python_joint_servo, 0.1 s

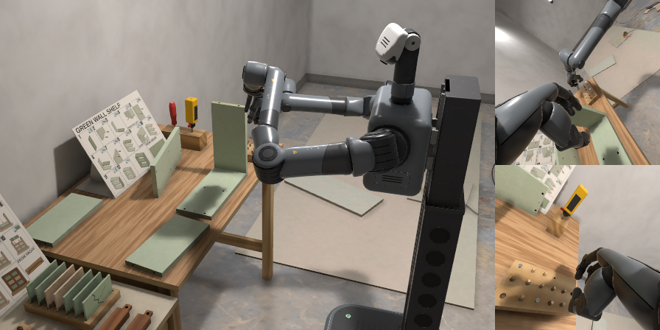R joints 13 59 -12 98 32 -66 42, 606 -482 118, 3 -8 -100, 93 -37 5, 7, tips 18 29 106, 25 60 108, 6 44 74, -13 40 66. L joints 74 31 -46 104 75 -76 -12, 539 -113 329, 26 1 -97, -3 100 0, 44, tips 16 -17 124, 26 -77 124, 6 -77 124, -15 -77 121. Torso joints 620. Base. Camera 38 1547 1092, 26 -83 -48, -96 -29 -1
right.servo_j([0.218, 1.026, -0.207, 1.705, 0.558, -1.159, 0.729])
right.gripper.move(0.007)
right.move_thumb(0.018, 0.029, 0.106)
right.move_index(0.025, 0.060, 0.108)
right.move_middle(0.006, 0.044, 0.074)
right.move_ring(-0.013, 0.040, 0.066)
left.servo_j([1.287, 0.538, -0.807, 1.814, 1.316, -1.329, -0.206])
left.gripper.move(0.044)
left.move_thumb(0.016, -0.017, 0.124)
left.move_index(0.026, -0.077, 0.124)
left.move_middle(0.006, -0.077, 0.124)
left.move_ring(-0.015, -0.077, 0.121)
torso.move(0.620)
base.move(0.000, 0.000, 0.000)

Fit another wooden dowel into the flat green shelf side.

right.servo_j([0.207, 0.979, -0.214, 1.687, 0.456, -1.213, 0.879])
right.move_thumb(0.017, 0.030, 0.107)
right.move_index(0.025, 0.063, 0.109)
right.move_middle(0.006, 0.044, 0.075)
right.move_ring(-0.013, 0.040, 0.067)
left.move_index(0.026, -0.076, 0.124)
left.move_ring(-0.015, -0.078, 0.121)
